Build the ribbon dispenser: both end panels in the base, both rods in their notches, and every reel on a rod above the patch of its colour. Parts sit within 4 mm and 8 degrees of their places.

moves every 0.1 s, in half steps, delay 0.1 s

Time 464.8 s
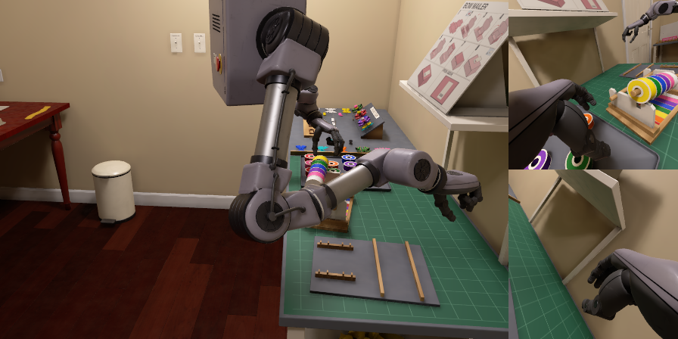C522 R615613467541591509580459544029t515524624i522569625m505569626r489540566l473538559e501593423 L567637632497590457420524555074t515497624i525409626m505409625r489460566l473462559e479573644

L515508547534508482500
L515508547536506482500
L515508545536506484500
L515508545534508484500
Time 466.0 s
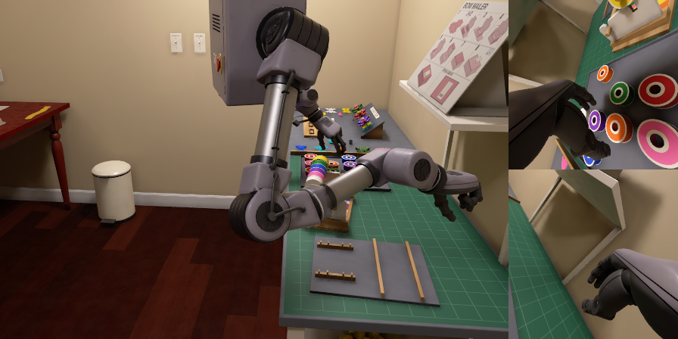C522 R615613467541591509580459544029t515524624i522569625m505569626r489540566l473538559e501593423 L578646661530593524436501577074t515497624i525409626m505409625r489460566l473462559e479577641

hold
L500502500
hold
hold
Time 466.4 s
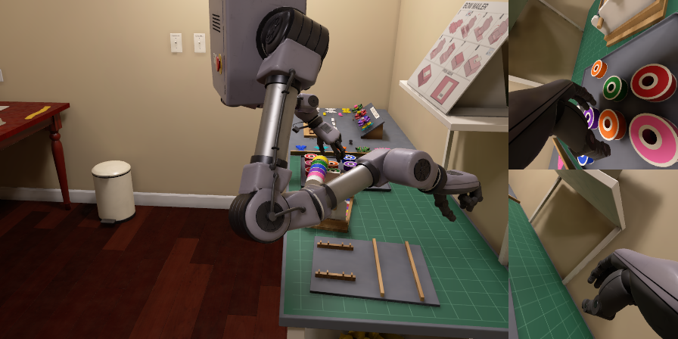C522 R615613467541591509580459544029t515524624i522569625m505569626r489540566l473538559e501593423 L578651662530592525436500577074t515497624i525409626m505409625r489460566l473462559e481581638

L500514500
L500534500m500501500
L500548498500500498500t500496500i500504500m500504500
L502546498t500492500i499507500m500507500
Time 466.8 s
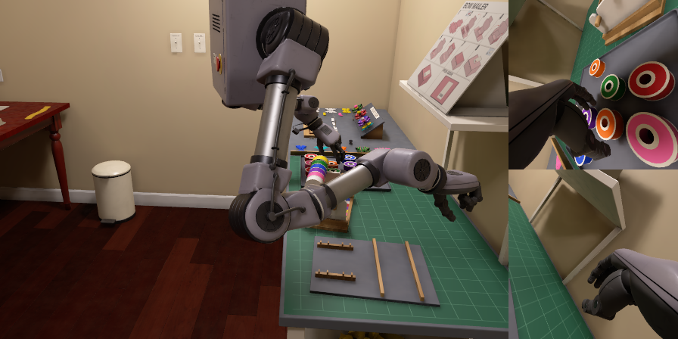C522 R615613467541591509580459544029t515524624i522569625m505569626r489540566l473538559e501593423 L578653662530592525436500577073t515497624i525409626m505409625r489460566l473462559e482583636

L500532500t500490500i499510500m500510500
Lt500489500i499510500m500511500
Lt501500500i500502500m500501500
Lt501496500i500501500m500501500r500500499
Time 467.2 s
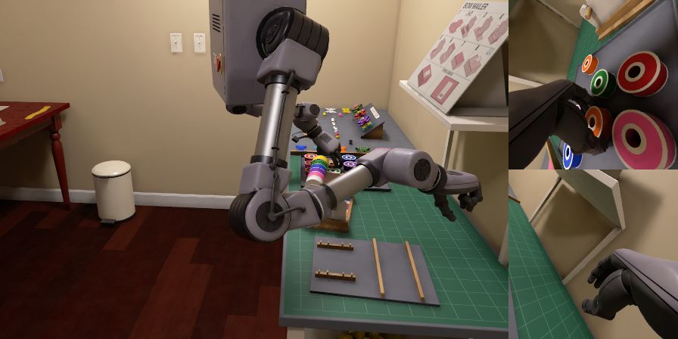C522 R615613467541591509580459544029t515524624i522569625m505569626r489540566l473538559e501593423 L578661662531592525436501577055t515488624i524419626m505419626r489460566l473462559e485586633

Lt501489499i500503500m500503499r500500497l500500498
Lt500485498i500505499m500507498
Li500506499r500500497l500500497
L500480500t500486498i499509499m500509498r500500497
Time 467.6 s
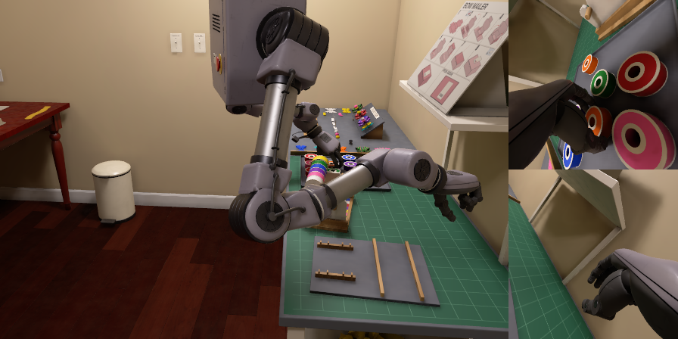C522 R615613467541591509580459544029t515524624i522569625m505569626r489540566l473538559e501593423 L578661662531592525436501577053t515487624i524419626m505419625r489460563l473462558e485586633

L500452500l500500498
L495426491494498503500r500500497l500500498
L489416473487498508500l500500498
L482428450477496511500t502485499r500499497l500499498
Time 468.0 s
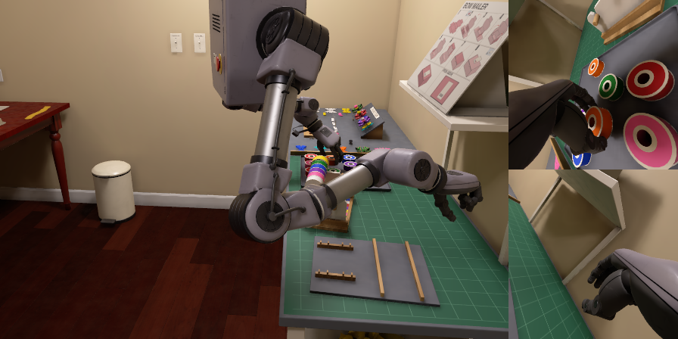C522 R615613467541591509580459544029t515524624i522569625m505569626r489540566l473538559e501593423 L578653661530592524436501577052t514487624i523420625m505420625r489460560l473462555e481581637

L478454434469494514500
L475472426466492516500r500499498l500499498
L476476428464492518500
L476476434464492516500
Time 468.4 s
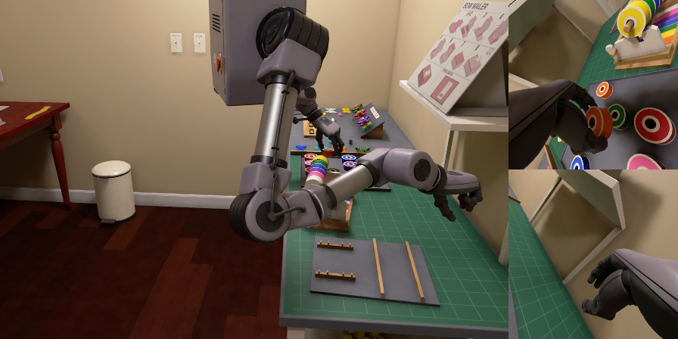C522 R615613467541591509580459544029t515524624i522569625m505569626r489540566l473538559e501593423 L574642650522597510433508574052t515487624i523420625m505420625r488459557l473461553e475572643

L477478440464494516500i500507500r500499499l500499499
L480482446464494516500
L484484451466492516500
L485486457466492516500
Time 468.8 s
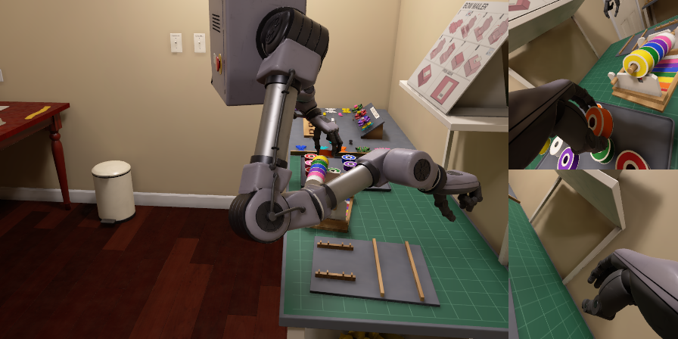C522 R615613467541591509580459544029t515524624i522569625m505569626r489540566l473538559e501593423 L568637636510598486428517567052t515487625i523420626m505420625r488458556l472461552e473568646

L485488461466494518500
L488490467466494516500
L490492469464492516500
L491494477466492518500
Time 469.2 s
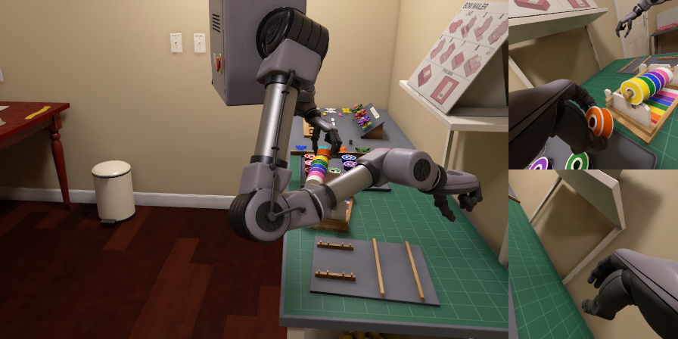C522 R615613467541591509580459544029t515524624i522569625m505569626r489540566l473538559e501593423 L565634625499592460421524557052t515487625i523420626m505420625r488458556l472460551e473569646

L494494481466492518500
L494496485466492516500
L495498489466492516500
L495500491466494516500
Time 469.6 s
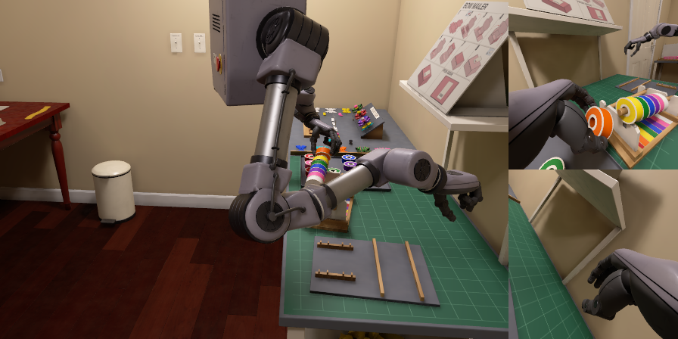C522 R615613467541591509580459544029t515524624i522569625m505569626r489540566l473538559e501593423 L563632620492578438415527545052t515487625i523420626m505420625r488458556l472460551e475572643

L497502490468494516500t500485498
L497502492471494513500
L497500494479496510500
L498500496487498508500
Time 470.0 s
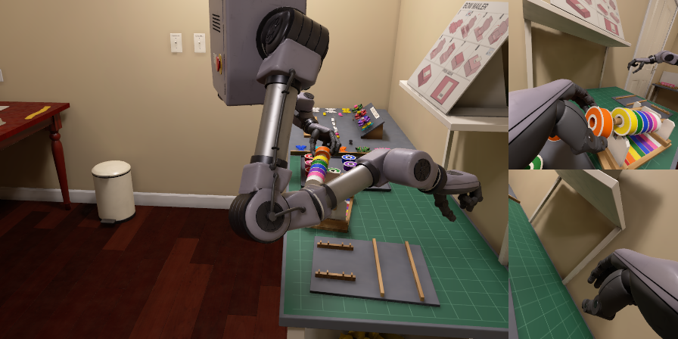C522 R615613467541591509580459544029t515524624i522569625m505569626r489540566l473538559e501593423 L562632617487561421410526535052t514487624i523420626m505420625r488458556l472460551e478578640

L500500498
hold
hold
L496504482498500500500
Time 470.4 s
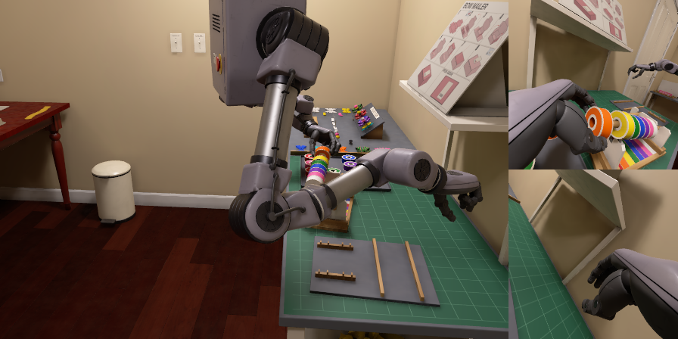C522 R615613467541591509580459544029t515524624i522569625m505569626r489540566l473538559e501593423 L562632616486555418409525533052t514487624i523420626m505420625r488458556l472460551e479579639

L490508467496502502500
L487508461496502502500
L491506471
L493504475
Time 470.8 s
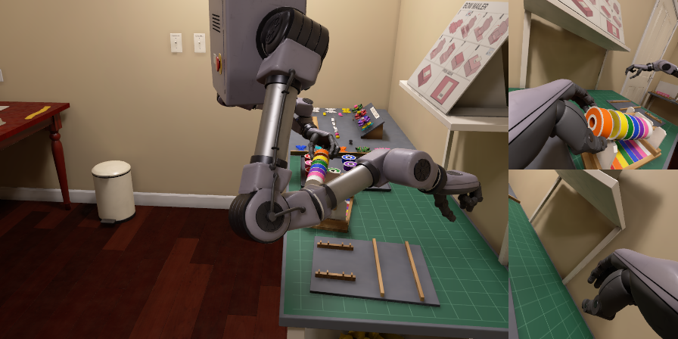C522 R615613467541591509580459544029t515524624i522569625m505569626r489540566l473538559e501593423 L560633610485553417409525533052t514487624i523420626m505420625r488458556l472460551e478580637

L493504473
L491498475502500498500
L491492477504500498500t502485498m500507499
L492492479504500500500
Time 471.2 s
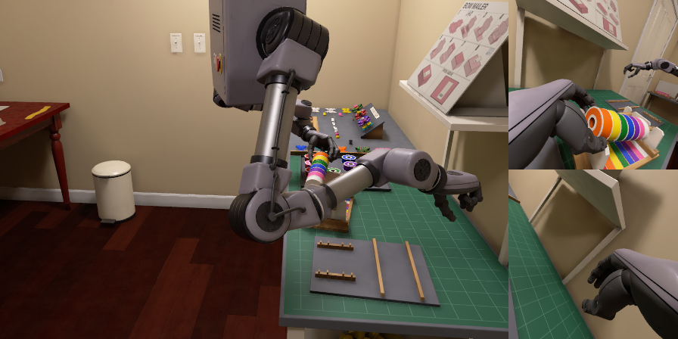C522 R615613467541591509580459544029t515524624i522569625m505569626r489540566l473538559e501593423 L558633605485554417409526533052t514487624i523420626m505420625r488458556l472460551e474581636

L494500479
L496508480498500500500
L496512484496500500500
hold
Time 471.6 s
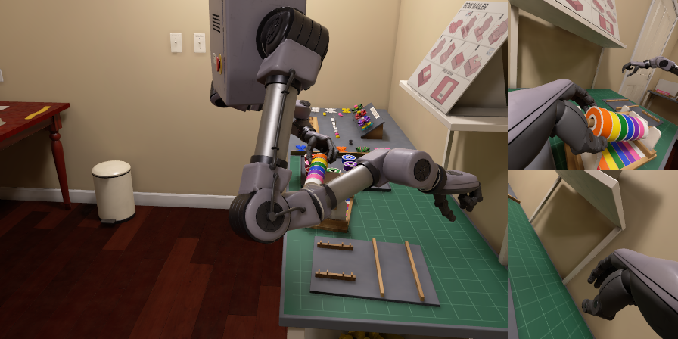C522 R615613467541591509580459544029t515524624i522569625m505569626r489540566l473538559e501593423 L557633601485555418409525533052t514487624i523420626m505420625r488458556l472460551e472580635

hold
L500500500
hold
hold
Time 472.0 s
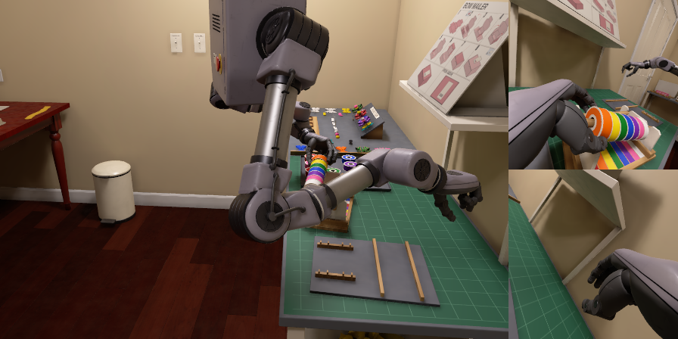C522 R615613467541591509580459544029t515524624i522569625m505569626r489540566l473538559e501593423 L557634601485554417409525533052t514487624i523420626m505420625r488458556l472460551e472582634

L500502500t502489499i500506499m500506499
Lt501496500i500502500m500502500
Lt500501500i500499500m500499500
hold
Li500499500m500499500
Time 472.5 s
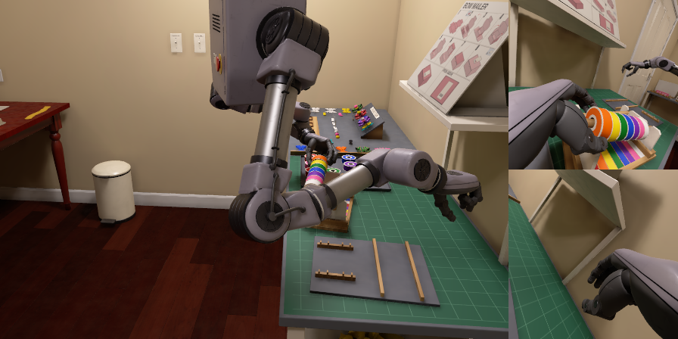C522 R615613467541591509580459544029t515524624i522569625m505569626r489540566l473538559e501593423 L557635601485554417409525533054t514488625i524419626m505419625r488458556l472460551e472582634

L503500506t500501500i500499500m500499500
L509496529t500503500i500497500m500497500
L517490558502500500500t500507500i501494500m500494500r500501503l500501502
L517490579511502495500t500508500i501492500m500492500r500502506l500501504
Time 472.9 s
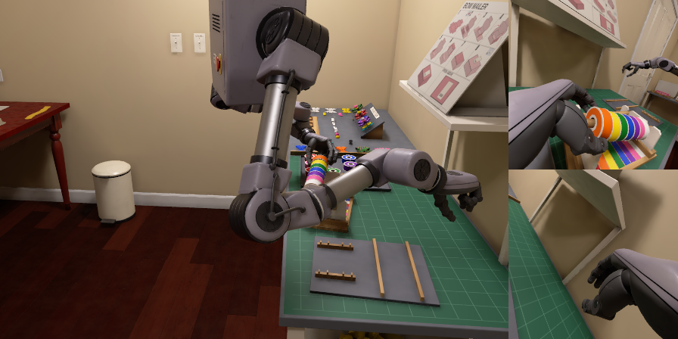C522 R615613467541591509580459544029t515524624i522569625m505569626r489540566l473538559e501593423 L557634601485554417409525533057t514489624i524418626m505418625r488458556l472460551e473582634

L512496585523504487500t501506500r500502506l500501505
L505502580530506484500r500501506l500501505
L500504572536508484500r500500504l500501504
L498506571538508482500r500500503
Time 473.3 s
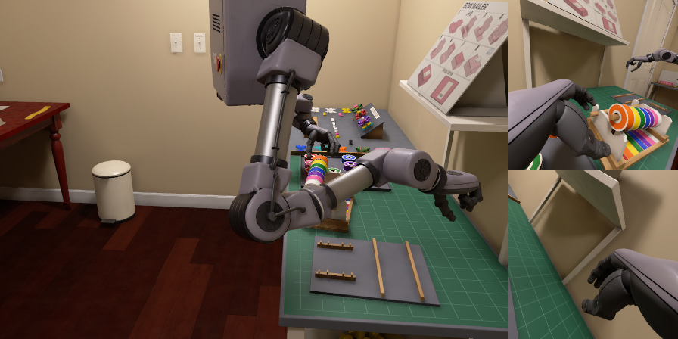C522 R615613467541591509580459544029t515524624i522569625m505569626r489540566l473538559e501593423 L560634619487565425412527538073t515497625i524410626m505410625r489460563l473462557e478576641

L500506566536508482500
L498508567536508484500l500500501
L500506566536508484500
L498506567536508482500
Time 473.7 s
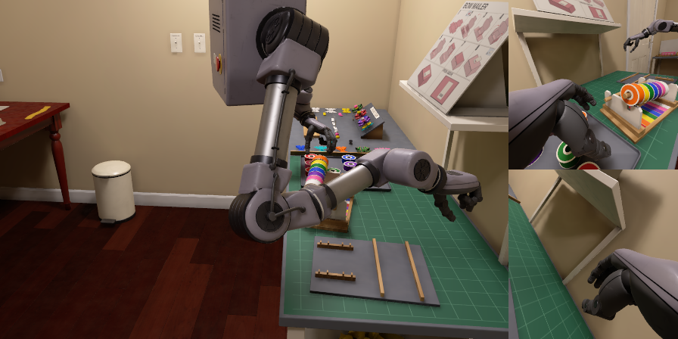C522 R615613467541591509580459544029t515524624i522569625m505569626r489540566l473538559e501593423 L560636634493584446418526551073t515498624i524410626m505409625r489460566l473462559e478569646

L498506567536508482500
L498508567536508482500
L500508566536508482500
L499510564534506482500
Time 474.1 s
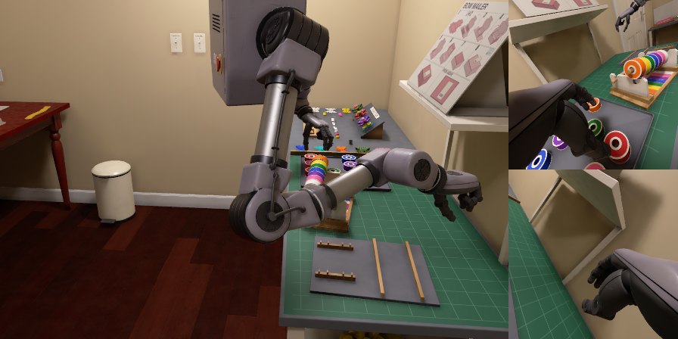C522 R615613467541591509580459544029t515524624i522569625m505569626r489540566l473538559e501593423 L560637649502595469424522561073t515498624i524410626m505409625r489460566l473462560e477563650

L498510567536506484500
L498510567536506484500
L498508567536508482500
L498510567536508482500
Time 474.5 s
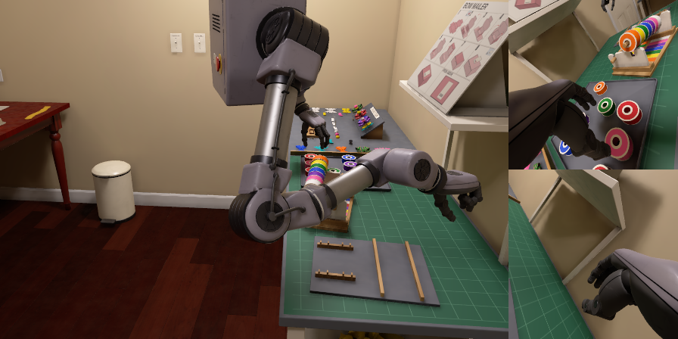C522 R615613467541591509580459544029t515524624i522569625m505569626r489540566l473538559e501593423 L560639664513599494429514569073t515498624i524410626m505409625r489460566l473462560e476558652

L498512567536508482500
L497522563534506484500
L496534557532506484500
L498546536521504490500
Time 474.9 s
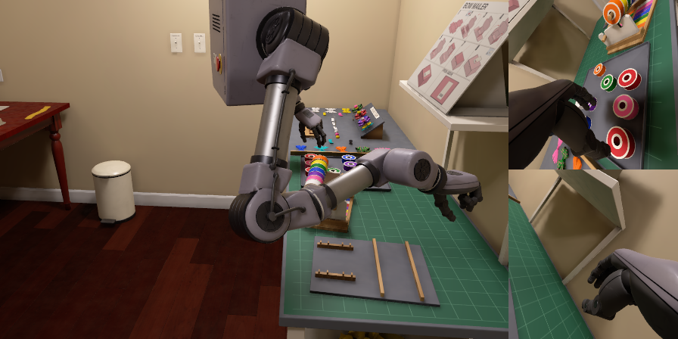C522 R615613467541591509580459544029t515524624i522569625m505569626r489540566l473538559e501593423 L560642679526595517435504576074t515498624i524410626m505409625r489460566l473462560e475556653

L500550516
L502534500
hold
hold
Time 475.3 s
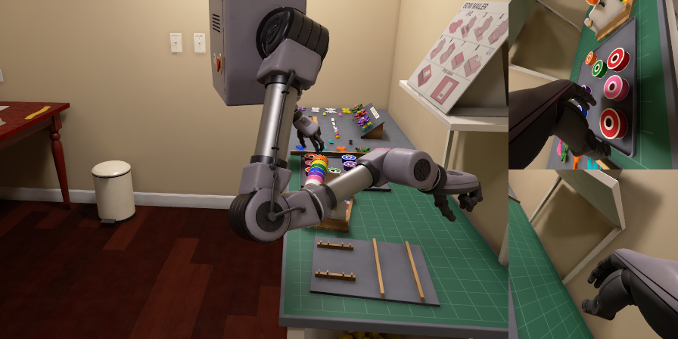C522 R615613467541591509580459544029t515524624i522569625m505569626r489540566l473538559e501593423 L560651683531592525436501577074t515498624i524410626m505409625r489460566l473462560e477566649

hold
L500522500
L500542500t500499500m500502500
L500550498500500502500t500495500i500504500m500505500
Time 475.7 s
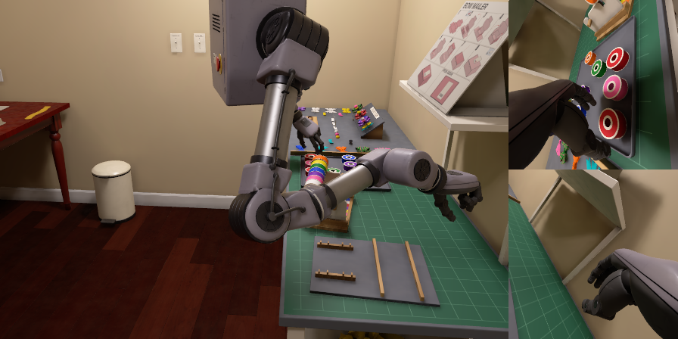C522 R615613467541591509580459544029t515524624i522569625m505569626r489540566l473538559e501593423 L560651684531592525436500577074t515498624i524410626m505409625r489460566l473462560e478567648

L500544498t500492500i499507500m500508500
L500526500t500489500i499510500m500510500
L500508500t500489500i499510500m500511500
Lt500491500i499509500m500505500
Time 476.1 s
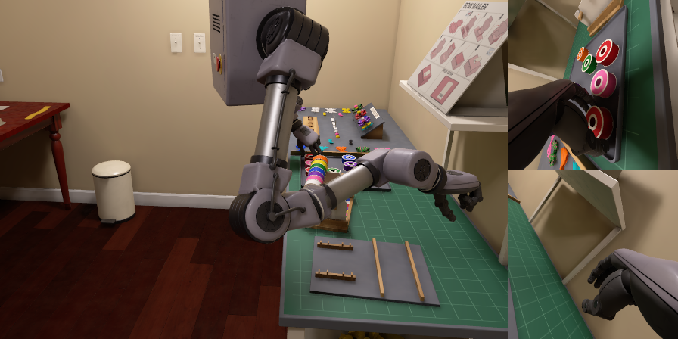C522 R615613467541591509580459544029t515524624i522569625m505569626r489540566l473538559e501593423 L560661683530592525436500577062t515492624i524415626m505416625r489460566l473462560e482575643

Lt500499500i500500499m500501500
Lt501493499i500501499m500503499r500500499l500500499
Lt501487498i500504499m500505498r500500497l500500497
L500496500t501485498i500506499m500507498
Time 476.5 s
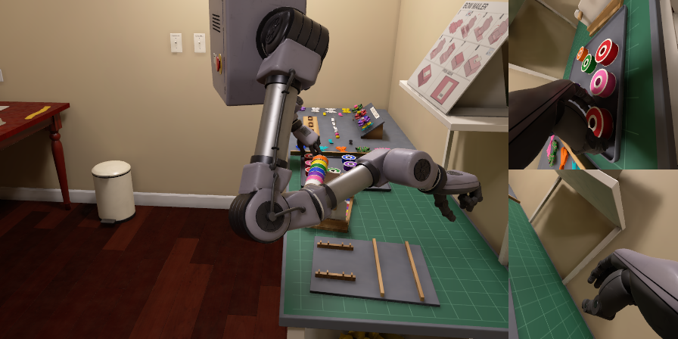C522 R615613467541591509580459544029t515524624i522569625m505569626r489540566l473538559e501593423 L560661683530592525436500577054t515489625i524419625m505420626r489460565l473462559e482575643

L500472502t501485498i499509499m500509498r500500497l500500498
L500442498498498500500r500500497l500500498
L500420480492498503500l500500498
L502420451485498508500r500500497l500500498
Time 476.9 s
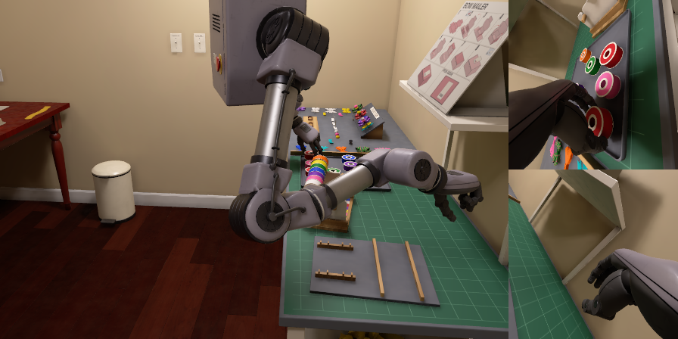C522 R615613467541591509580459544029t515524624i522569625m505569626r489540566l473538559e501593423 L560655683530592525436500577052t515487624i523420625m505420625r489460561l473462556e479570646

L505438419475496511500
L504462399469494514500r500499497l500499498
L504476395466492516500
L504476397464492516500
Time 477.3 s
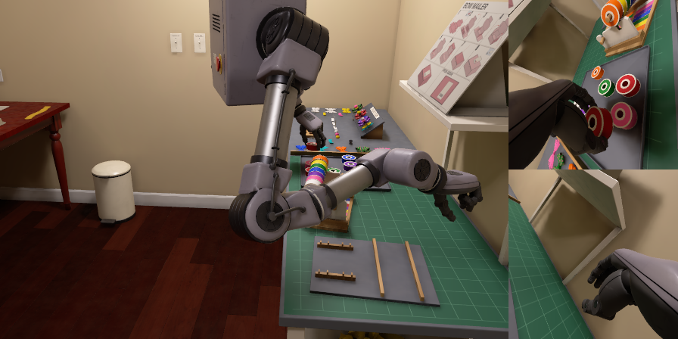C522 R615613467541591509580459544029t515524624i522569625m505569626r489540566l473538559e501593423 L560642668522597512433506574052t515488624i523420625m505421625r488459558l473462554e473555653

L505478405466492516500t500485499r500499499l500499498
L504480409466494516500
L504482415464494516500
L505482425464492516500
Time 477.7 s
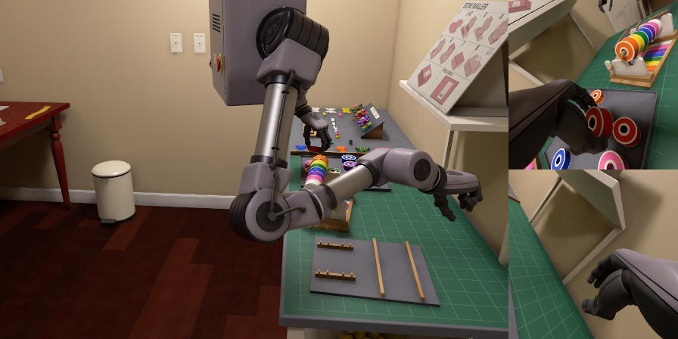C522 R615613467541591509580459544029t515524624i522569625m505569626r489540566l473538559e501593423 L561638647510599489428515568052t515488624i523421625m505421625r488458556l472461552e472555653

L504486433464492516500
L503488439464492516500
L504490447464492518500
L503492455466492518500t502484498i500507500r500499499l500499499
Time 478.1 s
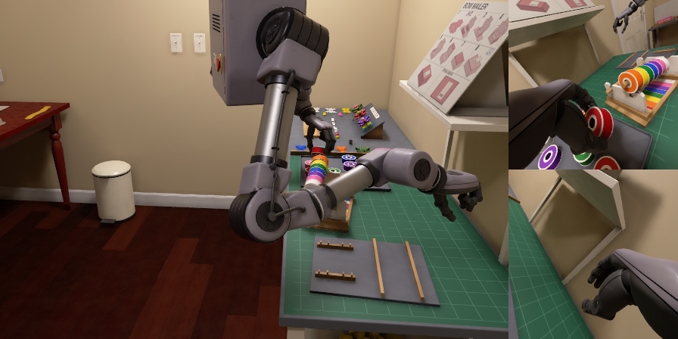C522 R615613467541591509580459544029t515524624i522569625m505569626r489540566l473538559e501593423 L561635633501595467423522560052t514488624i523421625m505421625r488458556l472460551e472562650

L502494464466492516500
L503496470464492516500
L501498478464492516500
L502498482466494516500
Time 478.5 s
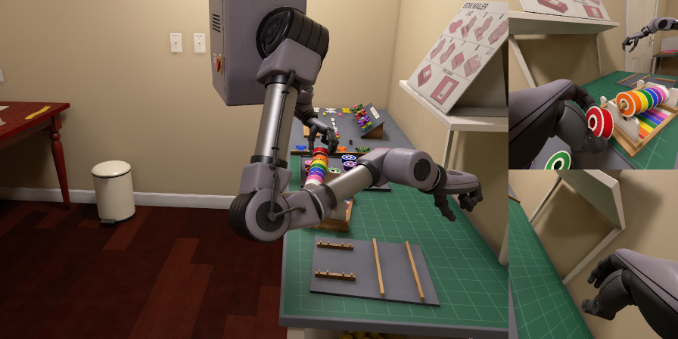C522 R615613467541591509580459544029t515524624i522569625m505569626r489540566l473538559e501593423 L561633623492581442416526548052t515488624i523420626m505421625r488457556l472460550e474570645

L502498484466494516500
L502500486468494516500
L501502488473494513500
L501500490481496510500
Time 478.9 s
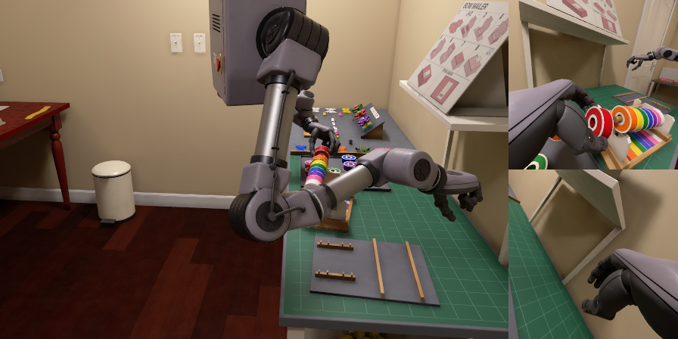C522 R615613467541591509580459544029t515524624i522569625m505569626r489540566l473538559e501593423 L561632618487563424411526537052t515488624i523420626m505421625r488457555l472460550e478577641

hold
L500500498496498502500
hold
L500500500500500500500
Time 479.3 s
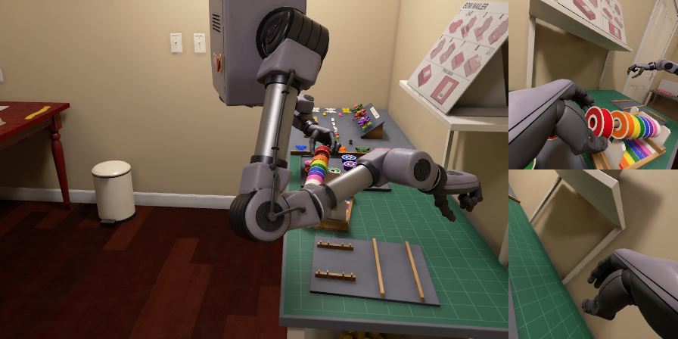C522 R615613467541591509580459544029t515524624i522569625m505569626r489540566l473538559e501593423 L562632617486556418409525533052t515488624i523420626m505421625r488457555l472460550e479579639

L500500498
L496504482498502500500
L490508467496502502500
L490510463496502502500
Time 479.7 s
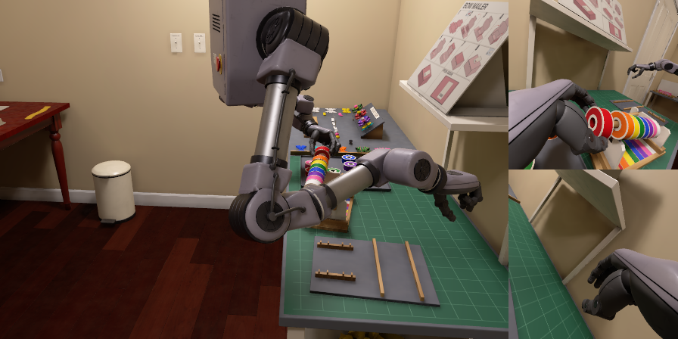C522 R615613467541591509580459544029t515524624i522569625m505569626r489540566l473538559e501593423 L561632616485555418409525533052t515488624i523420626m505421625r488457555l472460550e479579639

L490508469
L493506473
L491504473
L491496475504500498500
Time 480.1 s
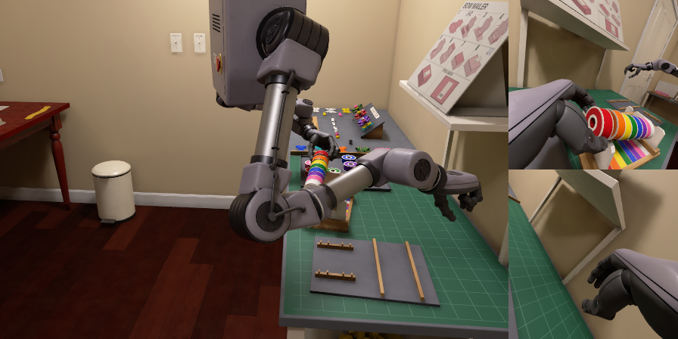C522 R615613467541591509580459544029t515524624i522569625m505569626r489540566l473538559e501593423 L559633609484554417409525533052t515488624i523420626m505421625r488457555l472460550e477581636

L494490479506500497500
L494492479
L493500477
L494508479498500500500
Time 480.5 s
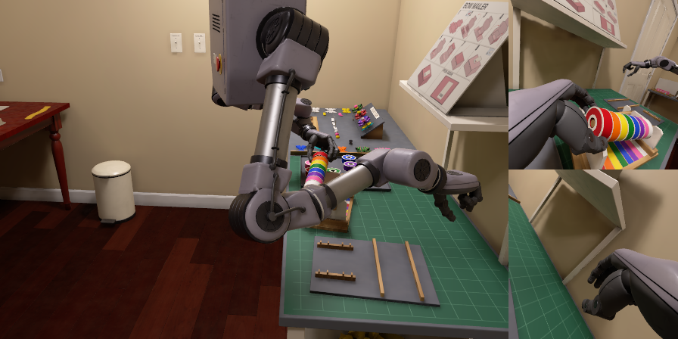C522 R615613467541591509580459544029t515524624i522569625m505569626r489540566l473538559e501593423 L558632604485556419409525534052t515488624i523421626m505421625r488457555l472460550e473580636

L496512484496500500500
hold
hold
L500500500
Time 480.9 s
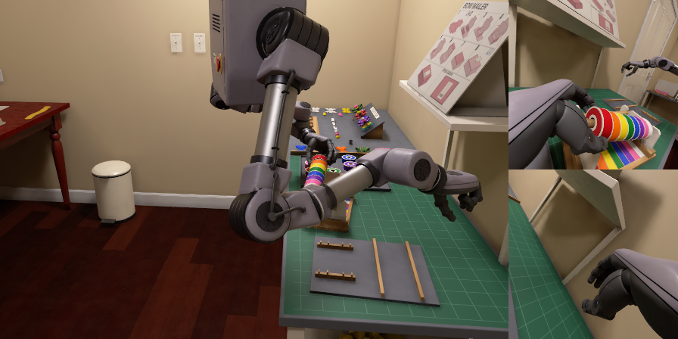C522 R615613467541591509580459544029t515524624i522569625m505569626r489540566l473538559e501593423 L557634601485554418409525534052t515488624i523421626m505421625r488457555l472460550e472582634

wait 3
Lt502489499i500505499m500506499
Lt500497500i500501500m500502500
Lt500501500i500499500m500499500
hold
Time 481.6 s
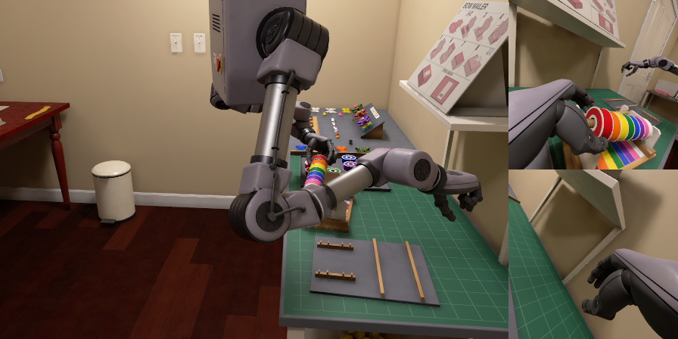C522 R615613467541591509580459544029t515524624i522569625m505569626r489540566l473538559e501593423 L557634601485555418409525534054t515489624i523420625m505420625r488457555l472460550e472582634

Li500499500m500499500
Lt500501500i500498500m500499500
Lt500503500i500496500m500497500
Lt500505500i500495500m500495500r500501503l500501503
Lt500503500r500501505l500501504
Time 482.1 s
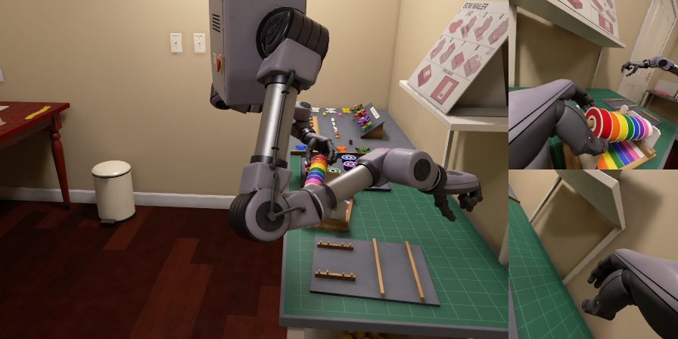C522 R615613467541591509580459544029t515524624i522569625m505569626r489540566l473538559e501593423 L557634601485554418409525534058t515491624i524418625m505418625r488457555l472460550e472582634

Lr500501505l500501504
L500500500502500500500t500501500i500498500m500497500r500501506l500501505
L500500498510498499500t501502500i500497500m500497500r500501505
L498498496520496500500r500501504l500501504
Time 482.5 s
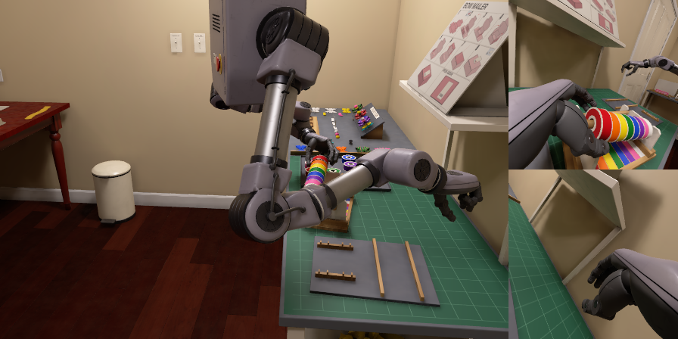C522 R615613467541591509580459544029t515524624i522569625m505569626r489540566l473538559e501593423 L557634601485555418409525534066t514494624i524413626m505413625r489459563l473461556e472582634

L495498493530494499500l500501502
L497498492536494498500r500501501
L497498490538494498500
L499496490538492498500
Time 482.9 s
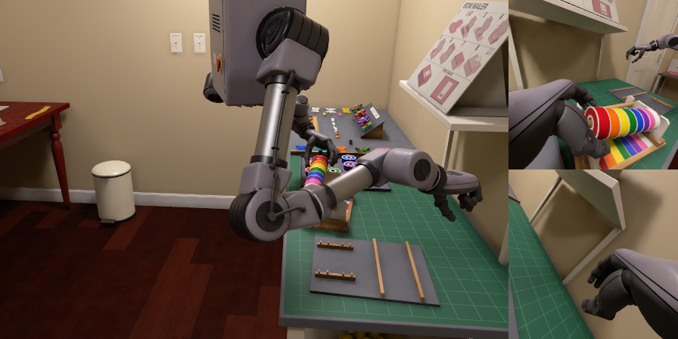C522 R615613467541591509580459544029t515524624i522569625m505569626r489540566l473538559e501593423 L556635600488572432408518535069t515495625i524411626m505411625r489460566l473462559e466576636

L497498488536492496500
L497498488536494496500
L499498488538494496500
L499498488538492496500
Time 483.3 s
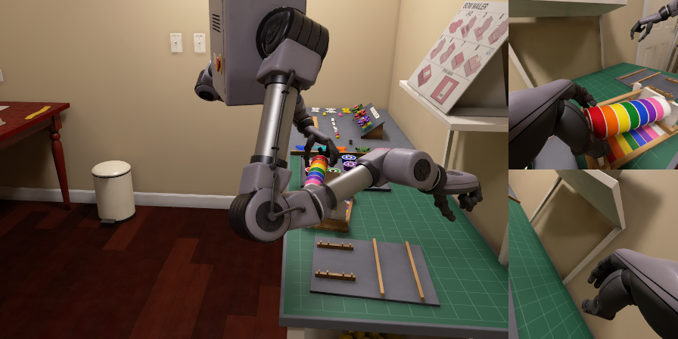C522 R615613467541591509580459544029t515524624i522569625m505569626r489540566l473538559e501593423 L556635598493588453407511535069t515495624i524411626m505411625r489460566l473462559e460574635

L499500488538492496500
L497502490540494497500
L499502490540494497500
L499500492538492498500
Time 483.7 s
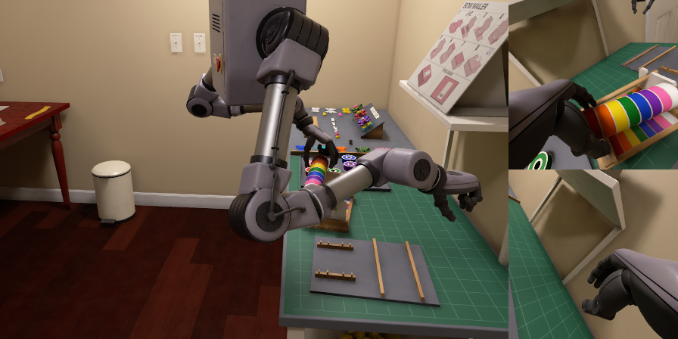C522 R615613467541591509580459544029t515524624i522569625m505569626r489540566l473538559e501593423 L556635597497596474406506532069t515495624i524411626m505411625r489460566l473462559e454585618

L499502492530494499500
L498502496520498500500t500498500i500502500m500502500
L500502498512500501500t500495500i500505500m500506500
L500502500t500491500i499508500m500509500
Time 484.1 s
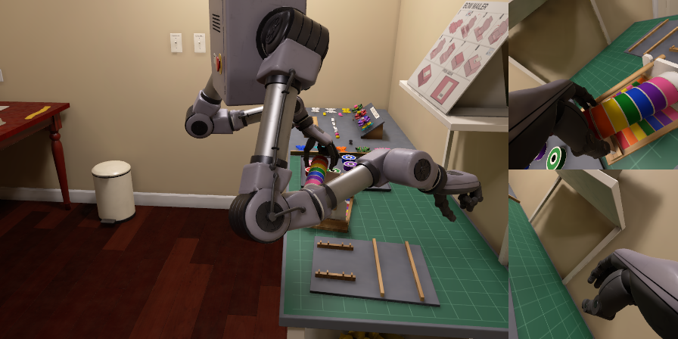C522 R615613467541591509580459544029t515524624i522569625m505569626r489540566l473538559e501593423 L556635596499600495404500529067t515494624i524412625m505412625r489460566l473462559e455595593

Lt500490500i499510500m500510500
Lt500490500i499506500m500505500
Lt500499500i500500499m500501500
Lt500495500i500501500m500503499r500500499l500500499
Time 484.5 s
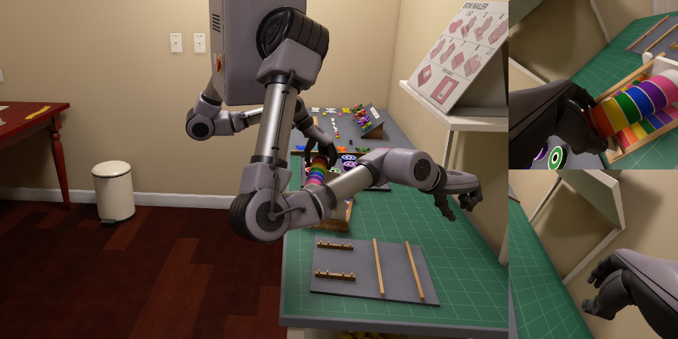C522 R615613467541591509580459544029t515524624i522569625m505569626r489540566l473538559e501593423 L556635596499600497404500529055t515489625i524419626m505419626r489460566l473462559e455597590

Lt500490499i500504500m500505499r500500497l500500497
Lt501489499i500505500
Lt501488499i499507500m500507499r500500497l500500498
L500500498r500500497l500500498
